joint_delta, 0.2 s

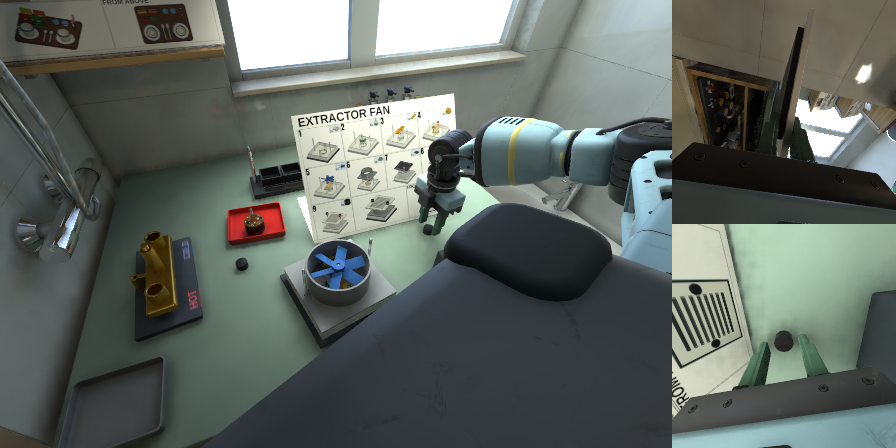R joints 88 81 -98 85 -90 69 -74, 379 -586 28, 0 0 -100, -98 20 0, 40. L joints 45 86 -124 109 -115 -79 -110, 211 388 23, 87 -50 0, 0 1 100, 16. Torso joints 506. Base. Head -39 43. Camera 92 -52 556, 57 -46 -69, -63 -78 0

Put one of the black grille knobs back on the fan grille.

R485492495490501481498500 L499499500499500496500484 B500500500
